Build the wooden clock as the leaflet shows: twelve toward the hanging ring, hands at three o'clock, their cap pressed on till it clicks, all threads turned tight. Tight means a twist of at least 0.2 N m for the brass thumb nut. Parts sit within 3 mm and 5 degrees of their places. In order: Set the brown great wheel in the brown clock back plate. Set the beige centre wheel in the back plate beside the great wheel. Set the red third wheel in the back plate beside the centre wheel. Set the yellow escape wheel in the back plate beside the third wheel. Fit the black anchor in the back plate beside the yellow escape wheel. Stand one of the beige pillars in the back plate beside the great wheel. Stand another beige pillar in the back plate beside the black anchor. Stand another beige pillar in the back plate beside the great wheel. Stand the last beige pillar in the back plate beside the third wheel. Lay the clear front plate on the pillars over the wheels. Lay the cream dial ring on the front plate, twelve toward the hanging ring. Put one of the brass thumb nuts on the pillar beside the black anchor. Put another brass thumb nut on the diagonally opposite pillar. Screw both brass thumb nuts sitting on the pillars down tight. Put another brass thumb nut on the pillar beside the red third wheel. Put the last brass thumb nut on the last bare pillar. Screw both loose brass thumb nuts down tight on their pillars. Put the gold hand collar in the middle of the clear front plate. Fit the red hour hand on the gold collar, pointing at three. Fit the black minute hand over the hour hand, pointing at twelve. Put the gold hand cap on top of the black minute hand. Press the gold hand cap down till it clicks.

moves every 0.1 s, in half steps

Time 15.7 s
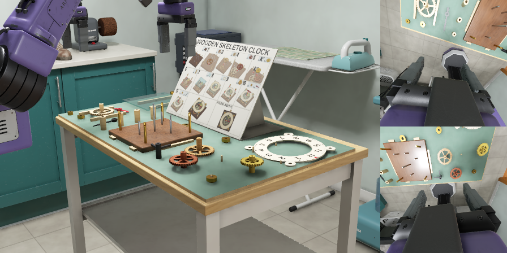C517 R486549574500600500566500425094e444485502 L404553640500600500566500425094e324497615

hold
B505500502
B517500506
B534500512
B548501517
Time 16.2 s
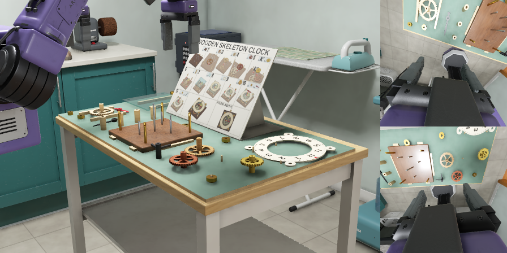C517 R489547578501600501567500426094e449485507 L405552643500600501567500426094e327497618

B557501520
B557501520
B551501517
B538501514
B522500507
